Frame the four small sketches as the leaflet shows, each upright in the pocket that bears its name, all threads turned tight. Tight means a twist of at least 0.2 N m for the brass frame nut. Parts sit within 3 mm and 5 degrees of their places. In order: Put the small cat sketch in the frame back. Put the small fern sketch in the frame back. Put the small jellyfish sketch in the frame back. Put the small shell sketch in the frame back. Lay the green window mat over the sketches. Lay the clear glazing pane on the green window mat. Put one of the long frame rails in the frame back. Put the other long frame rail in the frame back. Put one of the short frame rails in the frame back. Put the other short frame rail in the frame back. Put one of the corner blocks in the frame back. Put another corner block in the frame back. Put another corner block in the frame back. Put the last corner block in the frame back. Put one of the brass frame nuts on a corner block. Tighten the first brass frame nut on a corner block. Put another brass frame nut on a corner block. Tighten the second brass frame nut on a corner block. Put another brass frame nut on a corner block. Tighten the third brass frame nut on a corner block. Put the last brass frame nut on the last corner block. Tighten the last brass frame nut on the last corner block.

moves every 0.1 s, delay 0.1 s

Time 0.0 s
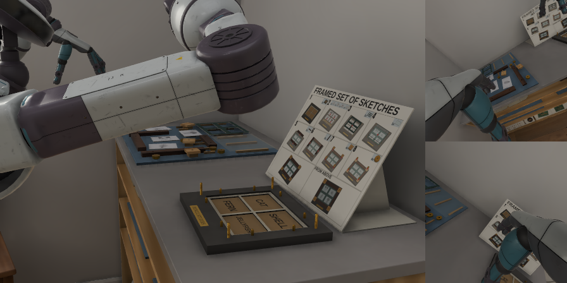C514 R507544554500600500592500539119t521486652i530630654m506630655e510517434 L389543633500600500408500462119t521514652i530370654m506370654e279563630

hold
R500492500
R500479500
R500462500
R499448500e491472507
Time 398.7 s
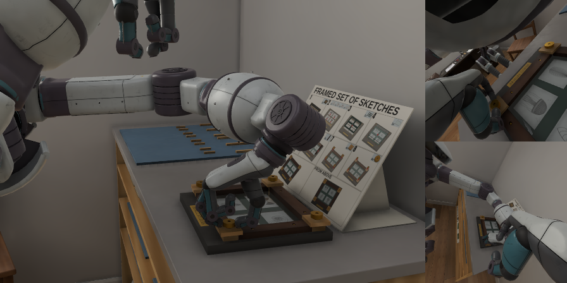C514 R476512419500600500537500593016t524532633i526584635m508555593e432545334 L507597459498600499600502492012t524465633i526422636m509444579e475541544

Lt500506501i499492499m500501504
Li499493499m500501508
Lt500502500i500496499m500502509
L500500500500498500500t500498500m500500508
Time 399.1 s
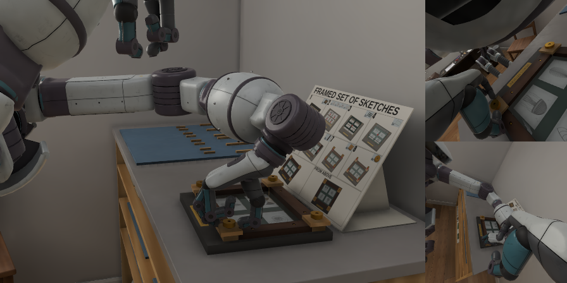C514 R476512419500600500537500593016t524532633i526584635m508555593e432545334 L507597459498600499600502492020t524471633i525415635m509446587e475541544

L501499500500487500500t500497500i500501500m500500506
L501498500500474500500
L502497501500462500500e499502538
L502496502499453500500e496497553
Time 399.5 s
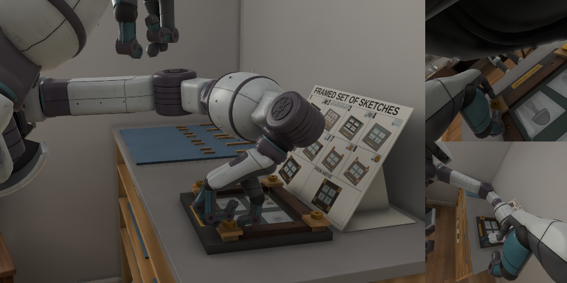C514 R476512419500600500537500593016t524532633i526584635m508555593e432545334 L507596459498600500596502526017t524468633i526416635m509446592e475542553

L502497502499448500500e493494560
L502498502498447500500e490492561
L501499502498448500500e486485559
L501498503498449499500e483473553
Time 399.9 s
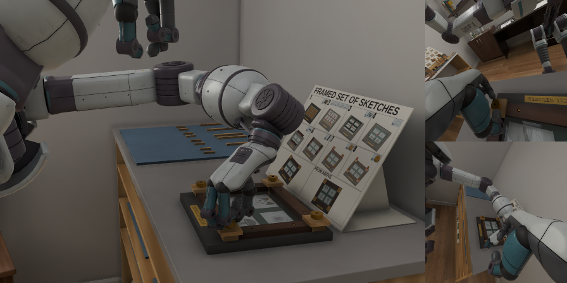C514 R476512419500600500537500593016t524532633i526584635m508555593e432545334 L508596460499600500551501586017t524468633i525416635m509446592e471537576

L500498502497453499500e482461541
L500499502497457499500
L500499502498462499500e481443513
L500499502498469499500e482441499
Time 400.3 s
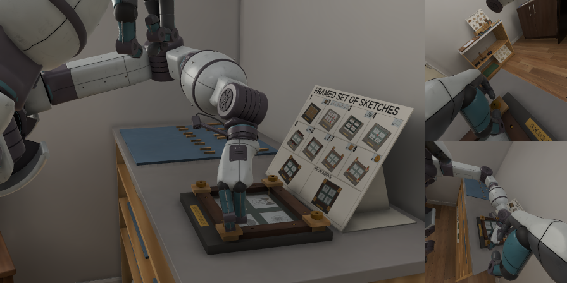C514 R476512420500600500537500593016t524532633i526584635m508555593e432545334 L508596461499600499489501599017t524468633i525416635m509446592e464516587

L499499501498474499500
L499500501499476499500
L500499501500477499500e481443471
L499499501500478499500e481451470
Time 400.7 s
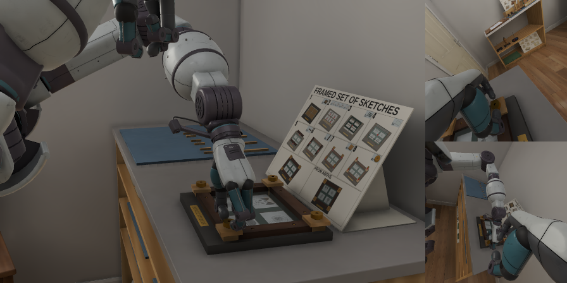C514 R476512419500600500537500593016t524532633i526584635m508555593e432545334 L508595461500600498454502589017t524468633i525416635m509446592e456492579

L499500501500479500500e482458469
L499500501500479500500e486469474
L499500501500479499500e494486486
L499501501500478499500e503504500
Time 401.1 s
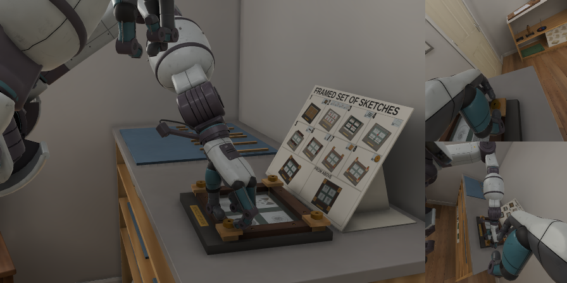C514 R476512419500600500537500593016t524532633i526584635m509555593e432545334 L507596461500600498429501570017t524468633i525416635m509446592e451479569

L500500501500470500500e513523509
L500499500500462500500e522539510
L499500500501459499500e526545502
L499500500501458499500e528550491
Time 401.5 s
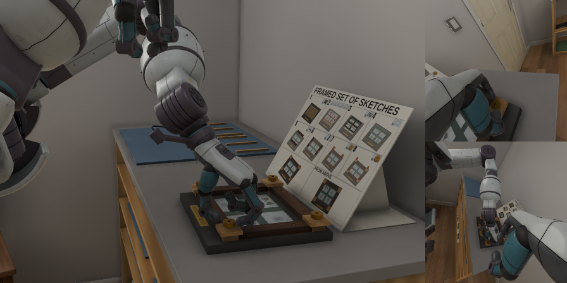C514 R476512420500600500537500593016t524532633i526584635m508555593e432545334 L507596462500600498403501526017t524468633i525416635m509446592e459493573

L498501499501457499500e529556482
L498502499502455500500e530566473
L497503499502454500500i500501500e524555463
L497503499502459500500t500496500i501505500e515536462
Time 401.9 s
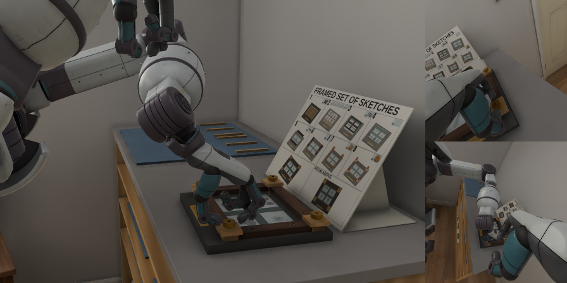C514 R476512419500600500537500593016t524532633i526584635m508555593e432545334 L507596462501600498408500461016t524468633i526416635m509446592e470518564

Re500500500 L497503498503468500500t500493500i501508501
L498503499502482501500t500490500i501505500e504509479
L499502500502493501500
Lt500502499i500503498
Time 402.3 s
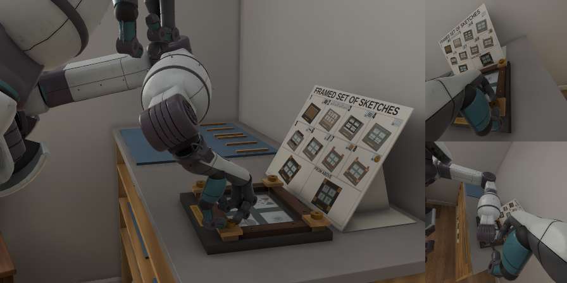C514 R475512419500600500537500593016t524532633i526584635m508555593e433545334 L506597461501600500424500435007t524461634i526421636m509446592e473523555

Lt501500497i501506497m500500497
Lt500497496i501509496m500501496
Li501507497m500500496
L499500500500503500500t500493498i501508498m500500496
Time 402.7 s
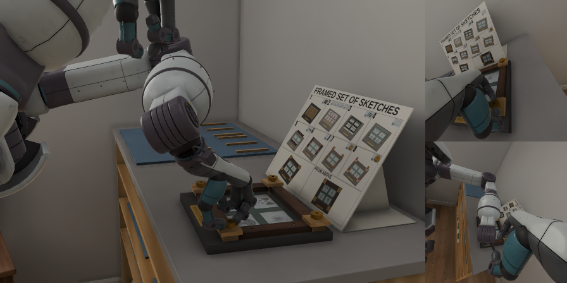C514 R476512419500600500537500593016t524532633i526584635m508555593e433545335 L507597462500600501425501434008t525463632i527423634m509447589e473523555

L499500500500513500500m500500496
L500500500500526500500m500500496
L500500500499539500500m500500496e497516543
L500501501499548500500m500500496
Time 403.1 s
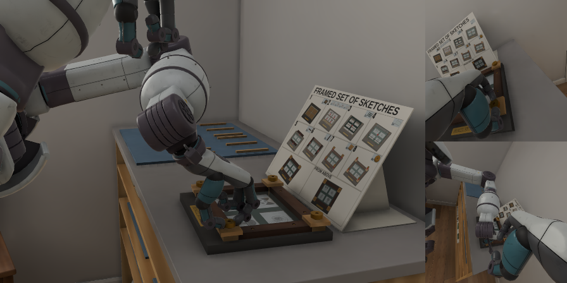C514 R476512419500600500537500593016t524532633i526584635m508555593e433545334 L507597462501600501407501464007t524462632i526423635m509446584e472525565

L501501501499552501500
L500501500499552500500m500499497e488513553
L500501500499549500500
L500501500498547501500e488508537
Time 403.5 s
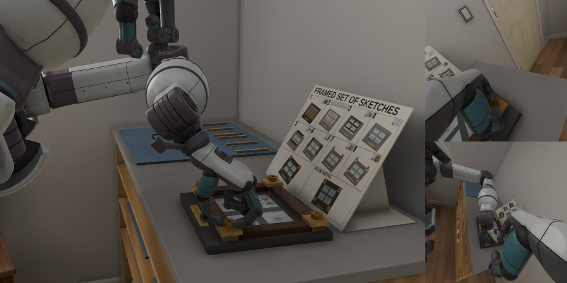C514 R476512419500600500537500593016t524532633i526584635m508555593e433545334 L508597462501600501407501537008t524462632i526423635m509445580e468530586

L500501499498542501500m500499499e488486525
L500500499498536500500e488470513
L500500500498532500500e492478507
L500500500498531501500
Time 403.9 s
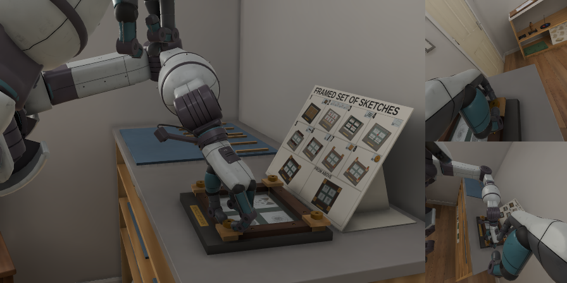C514 R476512419500600500537500593016t524532633i526584635m508555593e432545334 L508597461501600499441502581008t524462632i526423635m509444579e463521592

L500500500499530501500
L500501499499530501500
L500501499499531501500
L500500499500533501500
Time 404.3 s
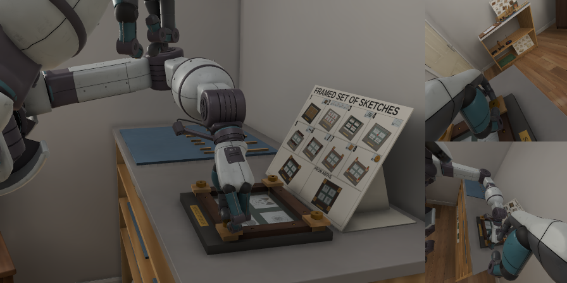C514 R476512419500600500537500593016t524532633i526584635m508555593e432545334 L508597461500600497482503598008t524462632i526423635m509444579e465535593

L500501499500536501500e511538480
L499501499500539501500
L499501499501542500500e512519465
L499500498501544500500e513507456
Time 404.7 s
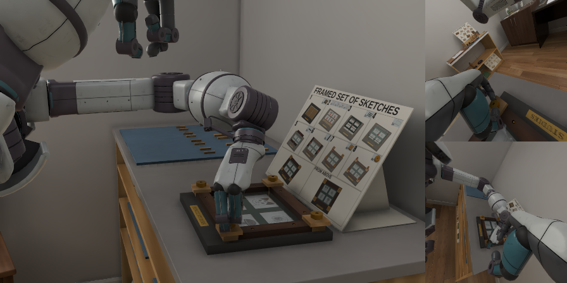C514 R476512419500600500537500593016t524532633i526584635m508555593e433545334 L508597460500600497538503592008t524462632i526423635m509444579e470549582

L499500498501547500500
L499501499501550501500e511501443
L498501499502552500500e509482439
L498500499503551499500e506478440
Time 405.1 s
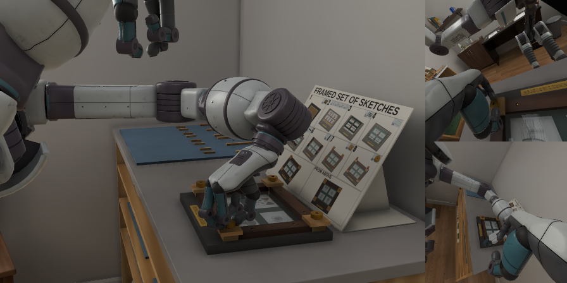C514 R476512419500600500537500593016t524532633i526584635m508555593e433545334 L508597460498600496590503543009t524463632i526424635m509444579e475549560

L498500499503544499500e502485451
L499500499502534500500t501495498i501506497e500480462
L499500500502520500500t500498499i500502499
Lt499500500i500499500e499487490
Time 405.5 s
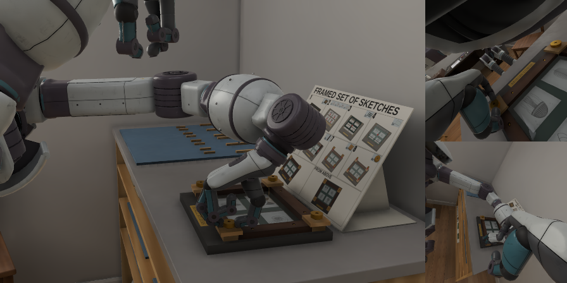C514 R476512419500600500537500593016t524532633i526584635m508555593e433545334 L507597460497600498600503494009t525463633i526424635m509444579e475542545

L500500500502501499500t499500500
Lt499501500i500499500
Li500499500
Lt499503500i499497500
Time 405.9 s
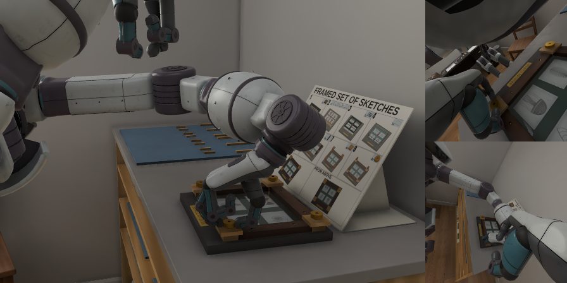C514 R476512419500600500537500593016t524532633i526584635m508555593e432545334 L507597460497600499600503492011t524465633i526422635m509444579e475540544

Lt500506500i499493500m500501503
Lt500506501i499495500m500501508
Lt500502500m500502509
L500499500500499500500t500498500m500501509
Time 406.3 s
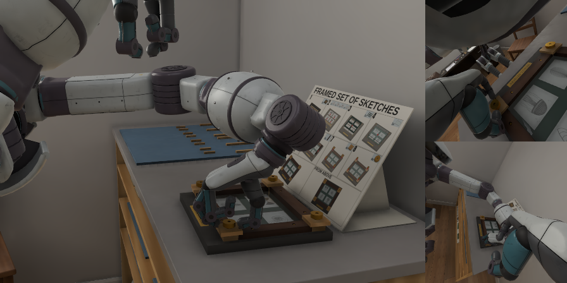C514 R476512419500600500537500593016t524532633i526584635m508555593e432545334 L507597459498600499600502493019t524471633i525416635m509446586e475540544

L501498500500489500500m500500506
L501497500500476500500
L502497502500462500500m500499502e499501539
L502497502499453500500
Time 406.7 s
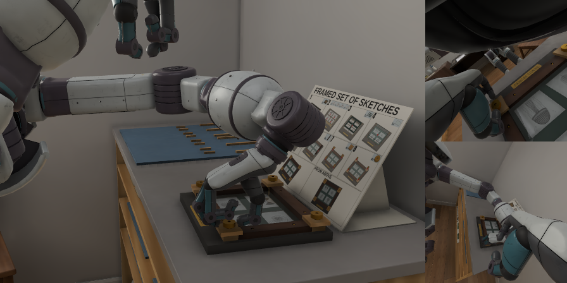C514 R476512419500600500537500593016t524532633i526584635m508555593e432545334 L507596459498600500597502525017t524468633i525416635m509446592e475540553

L502498503499449500500e494496558
L501499502499448500500e490489559
L501499502498448500500e486480558
L501499502497449500500
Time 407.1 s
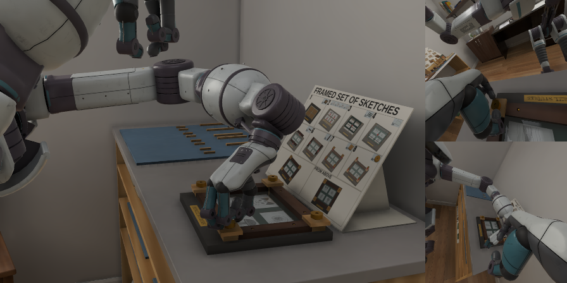C514 R476512419500600500537500593016t524532633i526584635m508555593e432545334 L508596460499600500553501585017t524468633i525416635m509446593e471535576

L500499503498452500500e482462541
L500499503498456499500
L500499502498461499500e480441512
L499500501498469499500e480438498
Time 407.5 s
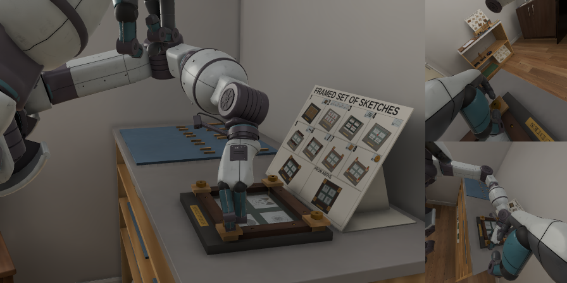C514 R476512420500600500537500593016t524532633i526584635m508555593e432545334 L508595460499600499490501599017t524468633i525416635m509446593e463514586

L499500501499474499500
L500500501499475499500e481444480
L500499502499476499500e481449476
L499500502499478499500e480451470
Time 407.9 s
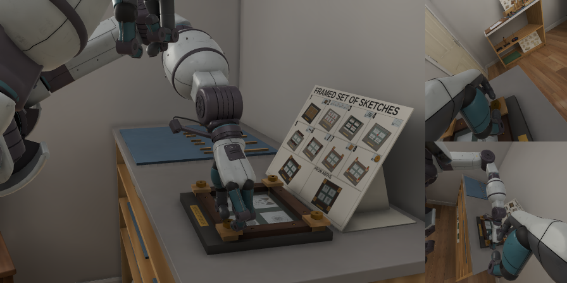C514 R476512419500600500537500593016t524532633i526584635m508555593e432545334 L508596461500600498454502589017t524468633i525416635m509446593e456491578

L499500501500479500500e480455465
L499500501500480500500e483465468
L499500501501480500500e490480480
L499500501501478500500e500499496
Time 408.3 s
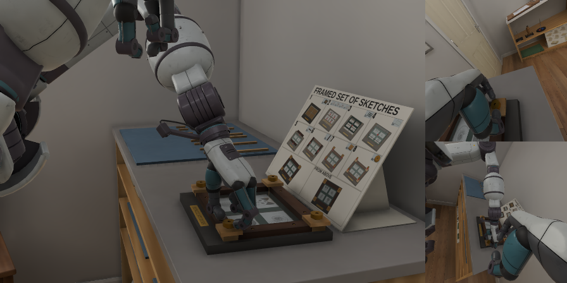C514 R476512419500600500537500593016t524532633i526584635m508555593e433545334 L507596461499600498429501571017t524468633i525416635m509446593e450477566

L499500501500471499500e512520510
L500500501500464499500e521534513
L500500500500460499500e526542506
L499500499501458499500e528547496
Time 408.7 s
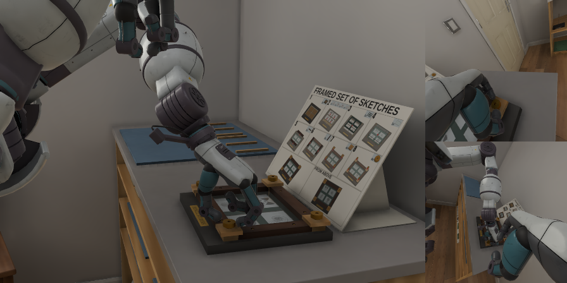C514 R476512420500600500537500593016t524532633i526584635m508555593e432545334 L507596462500600498404501528017t524468633i525416635m509446593e457489571

L498501499502457499500e530555487
L498502499502456500500e531564480
L497503500502455501500t500499500i500502500e528564470
L497504500502459500500t501495500i501505500e521555469
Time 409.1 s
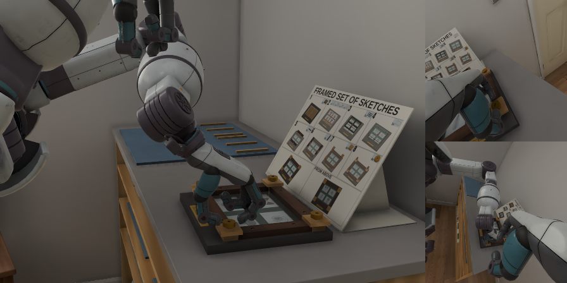C514 R476512419500600500537500593016t524532633i526584635m508555593e432545334 L507596462501600498407500464017t524468633i525417635m509446593e469514564

L497504499502467500500t500492500i501508500e513537469
L498504499502480501500t500490500i500505500e507520478
L499502500t500498500i500500499
L499502500502499500500t501502499i501502498m500500499
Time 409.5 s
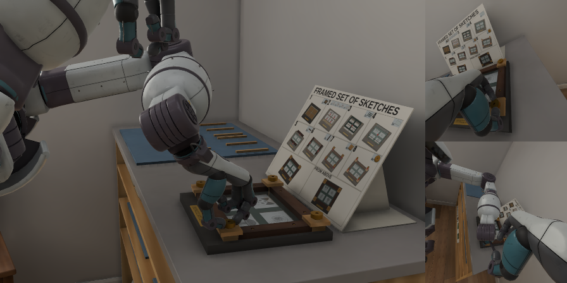C514 R476512419500600500537500593016t524532633i526584635m508555593e432544334 L506597461501600499423500436008t523462634i526421636m509446593e473525556

Lt501499498i501506497m500501496
L500502500t501496497i501509497
Li501507498m500500496
L499500500500501500500t501493498i501508498m500500496
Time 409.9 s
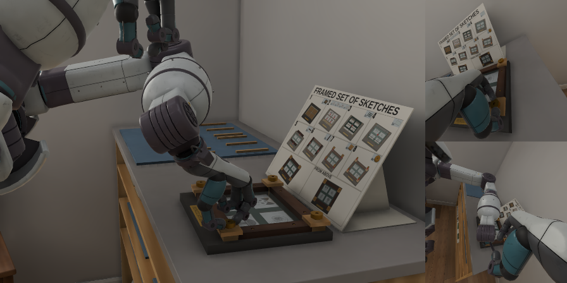C514 R476512419500600500537500593016t524532633i526584635m508555593e432544334 L507597462501600500423501436008t524463632i526423634m509446588e473525556

L500500500500512500500m500500496
L500501500500525501500m500500496
L501501501500538501500m500500496e497514542
L501501501499547500500m500500496
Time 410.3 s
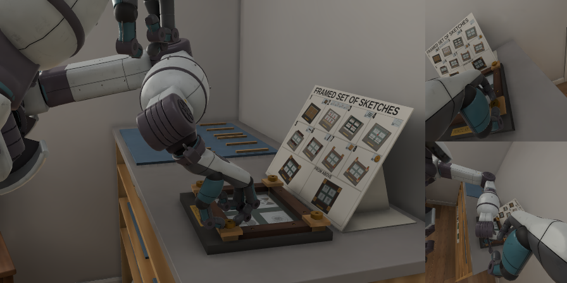C514 R476512419500600500537500593016t524532633i526584635m508555593e432545334 L507597462501600501406501465008t524462633i526423635m509446583e472526565

L501501500499551500500
L501501500499551500500m500499497e488512552
L501501499499549501500
L501501499498547501500e488511539
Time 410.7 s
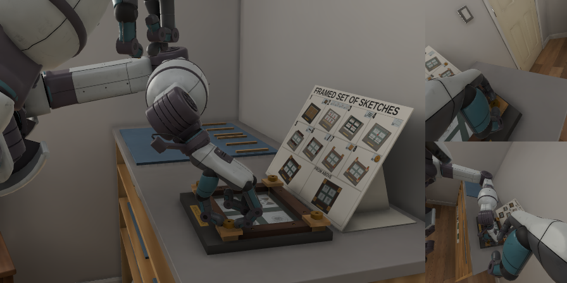C514 R476512419500600500537500593016t524532633i526584635m508555593e432545334 L508597462501600501407501538008t524462633i526423635m509445579e468531586

L500501499498542501500e488489527
L500501499498536500500e490471514
L500501499498532501500e492476506
L500501499499530501500
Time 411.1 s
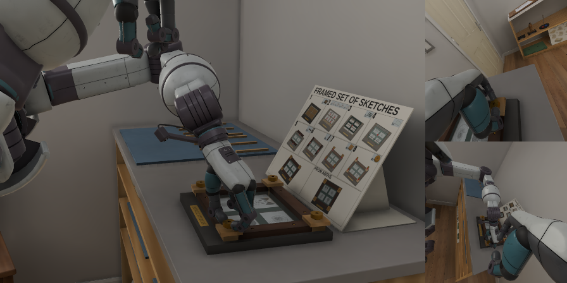C514 R476512419500600500537500593016t524532633i526584635m508555593e432545334 L508597461501600499442501581008t524462633i526423635m509445579e463523592

L500501499499530501500
L500501500499530501500
L500501499499531501500
L500501499500533501500
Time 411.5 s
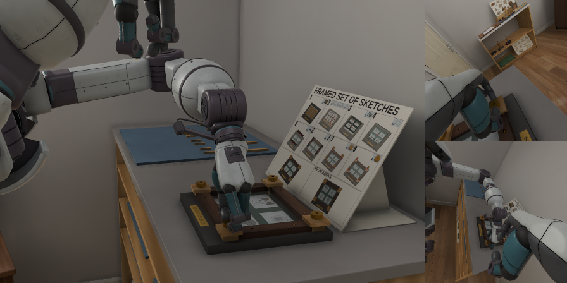C514 R476512419500600500537500593016t524532633i526584635m508555593e432544334 L508597461501600497483503599008t524462633i526423635m509445579e466536593

L500501499500536501500e511538480
L499501498500538501500
L499501498501541501500e512519464
L499501499501544501500e513508455
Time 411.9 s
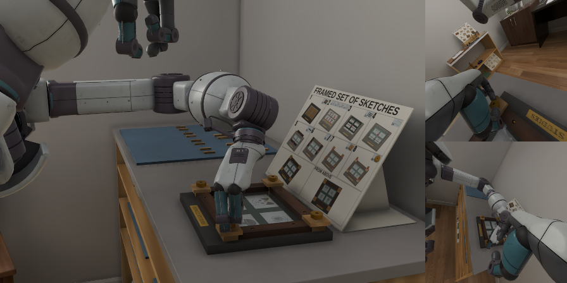C514 R476512420500600500537500593016t524532633i526584635m508555593e433545334 L508597460499600497538503592008t524462633i526423635m509445579e470550582

L498501499501547500500
L498501499501550500500e511498444
L498501499502552500500e509481439
L498501499503551500500e506480439
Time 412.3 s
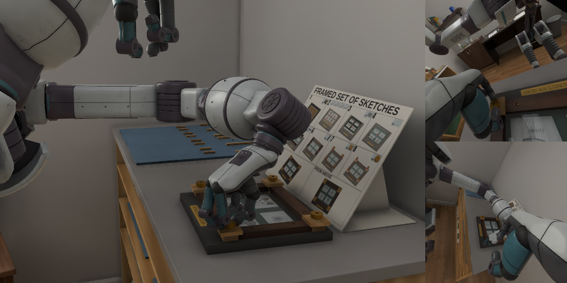C514 R476512419500600500537500593016t524532633i526584635m508555593e432545334 L508597460499600496590503543008t524463633i526424635m509445579e475548560

L498501499503545500500e502481449
L499500500502536500500t501494498i501506497m500499500e500477461
L499500500502522500500t500497499i500502499
Lt499500500i500500501m500501500
